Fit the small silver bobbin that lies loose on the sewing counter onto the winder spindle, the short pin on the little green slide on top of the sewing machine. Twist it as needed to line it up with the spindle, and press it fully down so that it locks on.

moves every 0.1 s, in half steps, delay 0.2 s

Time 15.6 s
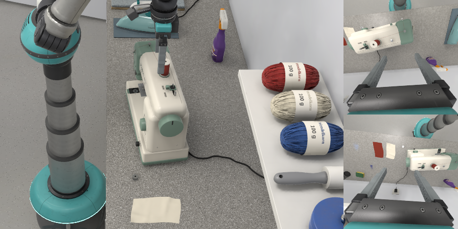C545 R513728533500600500490500600080e468685580 L522750628500600500490500599080e480703678

hold
R500496500 L500496500
R500484500e500484500 L500484500e500484500
R500468500e500466500 L500468500e500466500
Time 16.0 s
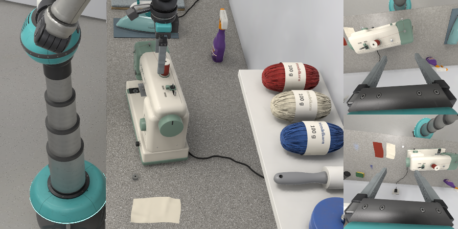C545 R513728533500600500490500600080e468685580 L522750628500600500490500599080e480703678

R500454500e500458500 L500454500e500456500
R500448500e500458497 L500448500e500456497
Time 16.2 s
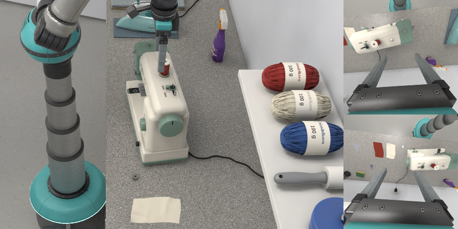C545 R513726532500600500490500600080e468683580 L522747628500600500490500599080e480702678

R500452500e500458497 L500452500e500456497
R500456500e500458500 L500456500e499458499
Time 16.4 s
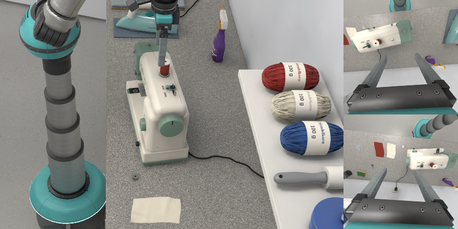C545 R513719533501600500490500600080e468676579 L522740628500600500490500599080e479694678

R500458500e500460500 L500458500e500458500
R500460500e500460500 L500460500e500460500
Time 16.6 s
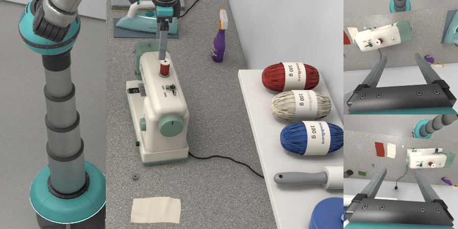C545 R513715533500600500490500600080e468674579 L522737628500600500490500599080e479692678

R500462500e500460500 L500462500e500460500
R500464500e499460501 L500464500e501460501
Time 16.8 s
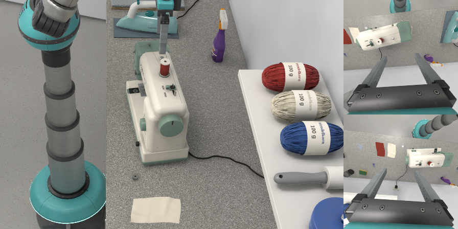C545 R513709533501600500490500600080e468667579 L522731628500600500490500599080e479685678

R500472500e499458504 L500472500e501462504
R500486500e500472506 L500486500e501476504
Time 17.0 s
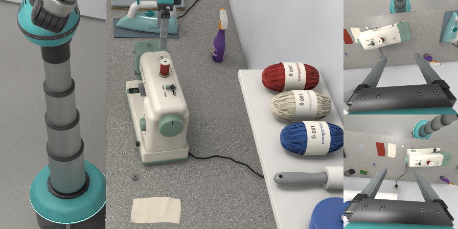C545 R513706533500600500490500600080e468665579 L522728628500600500490500599080e479683678

hold
hold
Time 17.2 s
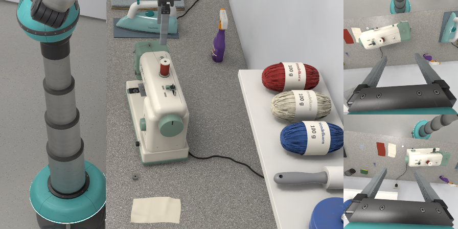C545 R513704532501600500490500600080e468661580 L522725627500600500490500600080e479679678

hold
hold
